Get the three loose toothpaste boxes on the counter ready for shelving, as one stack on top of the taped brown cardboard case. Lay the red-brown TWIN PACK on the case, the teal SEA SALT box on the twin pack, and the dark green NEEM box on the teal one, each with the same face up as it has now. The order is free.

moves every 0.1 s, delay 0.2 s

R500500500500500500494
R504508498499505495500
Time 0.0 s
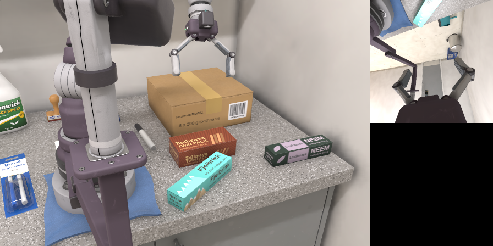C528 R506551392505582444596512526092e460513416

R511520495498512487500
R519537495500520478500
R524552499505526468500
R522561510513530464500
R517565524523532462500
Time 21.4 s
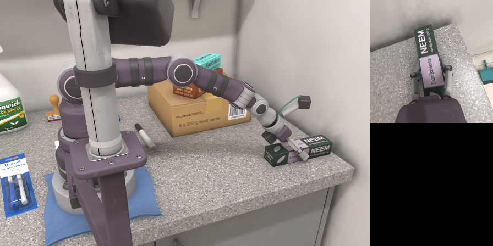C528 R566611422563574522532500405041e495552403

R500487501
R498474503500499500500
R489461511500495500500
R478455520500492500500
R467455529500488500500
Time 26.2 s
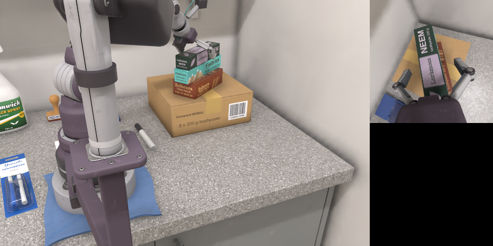C528 R506565475537574556583500444092e464512412

R480467470
R476471464
R475477464
R479484469
R484489477
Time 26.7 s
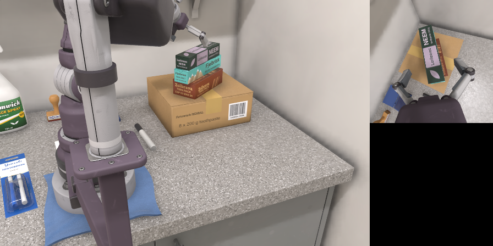C528 R499554465537574556583500444092e457507402

R490495486
R495498493
hold
hold
hold
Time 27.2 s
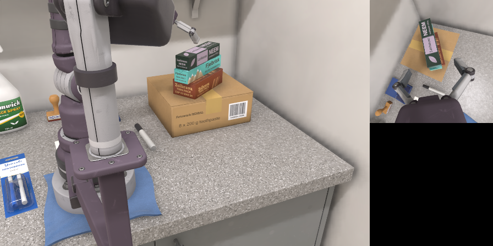C528 R494550458537574556583500444092e449505393

hold
hold
hold
hold
hold
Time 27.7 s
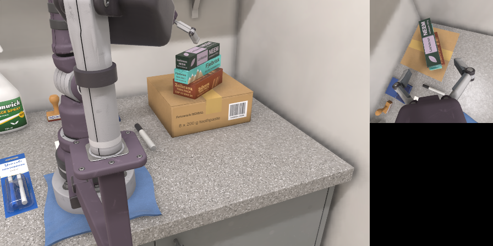C528 R494550458537574556583500444092e449505393

hold
hold
hold
hold
hold
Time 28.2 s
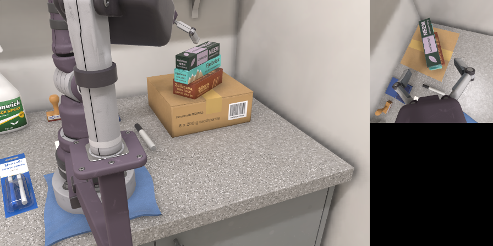C528 R494550458537574556583500444092e449505393

done
